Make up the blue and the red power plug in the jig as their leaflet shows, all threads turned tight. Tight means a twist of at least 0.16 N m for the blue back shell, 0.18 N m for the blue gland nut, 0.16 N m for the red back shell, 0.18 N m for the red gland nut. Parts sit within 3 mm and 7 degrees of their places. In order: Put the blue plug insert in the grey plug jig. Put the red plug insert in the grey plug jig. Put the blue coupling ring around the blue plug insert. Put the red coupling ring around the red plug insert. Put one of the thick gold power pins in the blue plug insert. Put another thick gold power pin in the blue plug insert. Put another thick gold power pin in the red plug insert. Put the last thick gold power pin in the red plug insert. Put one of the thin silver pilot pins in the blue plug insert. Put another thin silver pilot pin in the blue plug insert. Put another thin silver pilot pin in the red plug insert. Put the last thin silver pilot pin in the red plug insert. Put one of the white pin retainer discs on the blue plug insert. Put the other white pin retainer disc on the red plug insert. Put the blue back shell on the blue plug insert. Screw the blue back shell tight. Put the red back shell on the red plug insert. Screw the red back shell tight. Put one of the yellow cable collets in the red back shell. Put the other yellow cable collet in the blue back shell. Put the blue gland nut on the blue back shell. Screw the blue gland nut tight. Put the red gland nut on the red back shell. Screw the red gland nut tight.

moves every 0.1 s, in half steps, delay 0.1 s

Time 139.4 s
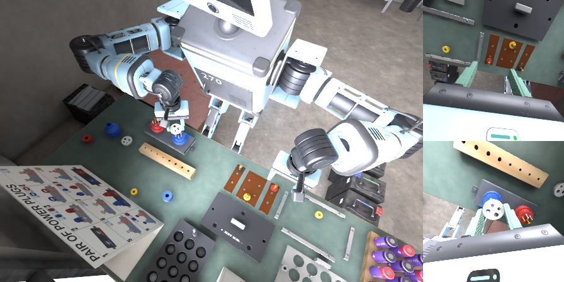C558 R473664364500600500401500487044e404609399 L561648303500600500414500551068e634609323

R503526505
R500512500
hold
hold
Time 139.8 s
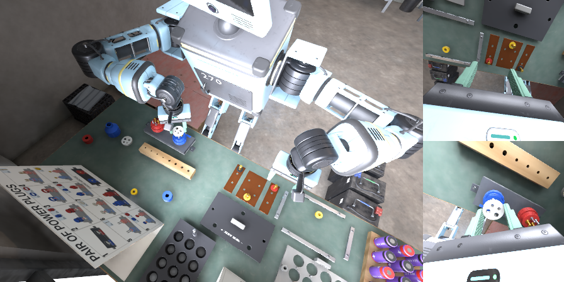C558 R473667364500600500401500486044e404611398 L561648303500600500414500551068e634609323

hold
hold
R500502502
R500506502
R500508502
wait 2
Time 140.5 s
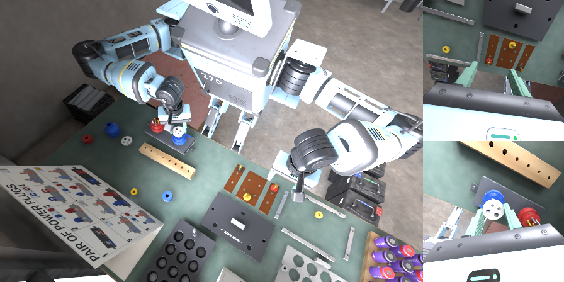C558 R473668365500600500401500486044e404612399 L561648303500600500414500551068e634609323

R500502500
R500504500
R500504500
R500504500
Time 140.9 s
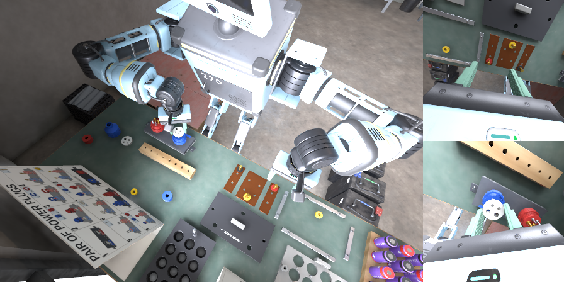C558 R473669365500600500401500486044e404612399 L561648303500600500414500551068e634609323

R500504500
R500506500
R500506500
R500508500
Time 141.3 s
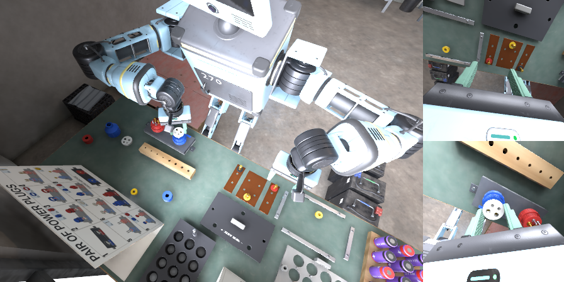C558 R473670365500600500401500486044e404613399 L561648303500600500414500551068e634609323

R500508500
R500508500
R500508500
R500508500
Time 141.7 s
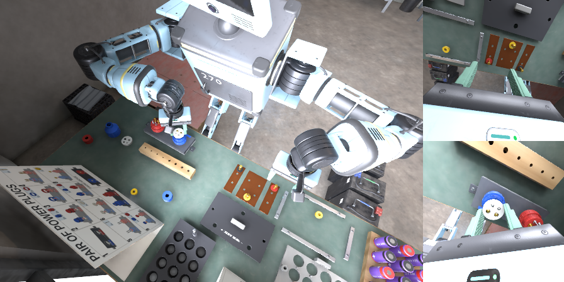C558 R473672365500600500401500486044e404614399 L561648303500600500414500551068e634609323

hold
R500502500
R500502500
hold
hold
R500500500
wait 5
R500500500500500500510
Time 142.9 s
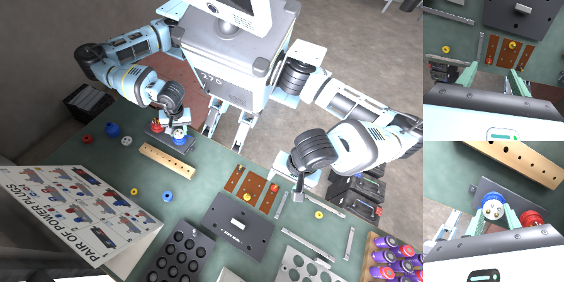C558 R473672365500600500401500486044e404614399 L561648303500600500414500551068e634609323

hold
hold
hold
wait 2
R496472501
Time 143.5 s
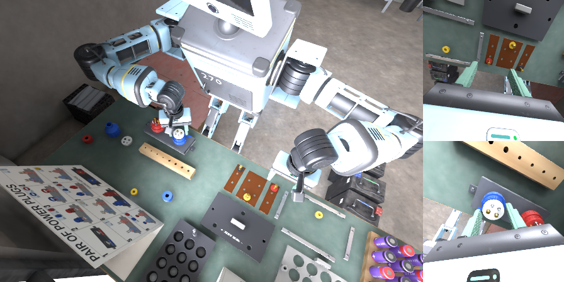C558 R473672365500600500401500486054e404614399 L561648303500600500414500551068e634609323

R482448500500504502500
R440454498500516502500
R399476498500530500503
R377494501500540498500
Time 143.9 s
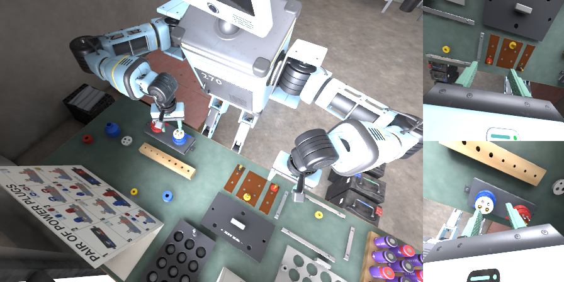C558 R461664365500600500400500498057e397610408 L561648303500600500414500551068e634609323

R371506501500546500500e454502597
R373514499500548502500e463504590
R375518497500548502500e473508579
R377530499500546500500e480514572
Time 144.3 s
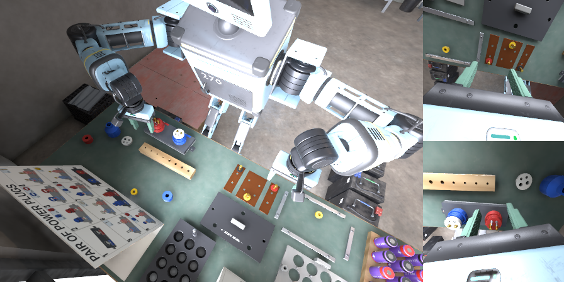C558 R434666364500600500405500533057e389612428 L561648303500600500414500551068e634609323

R387538499500538500500
R421552499500524502500
R462558501500514502500
R488544500
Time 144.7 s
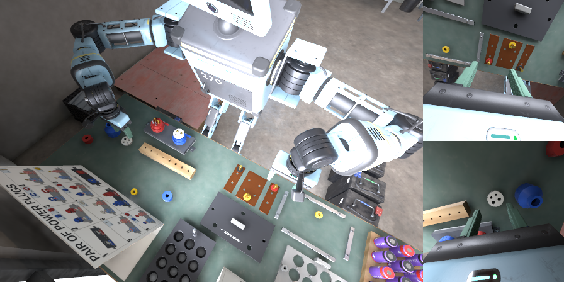C558 R416677364500600500414500551057e387616436 L561648303500600500414500551068e634609323

R498526500
R500512500
hold
R500500498
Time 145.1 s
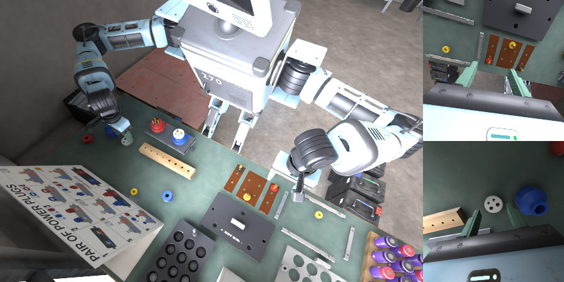C558 R416680364500600500414500552057e387618436 L561648303500600500414500551068e634609323

hold
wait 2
R500518500
R500534500
R500538502
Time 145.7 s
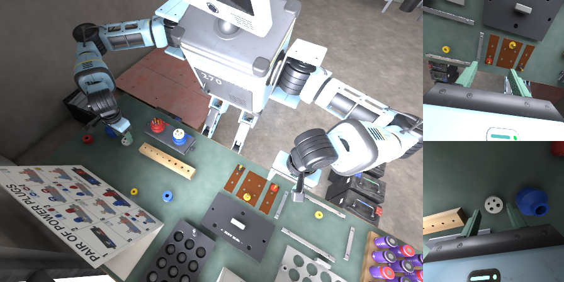C558 R416683364500600500414500552057e387619436 L561648303500600500414500551068e634609323

R500530500
R500516500
hold
R500500500
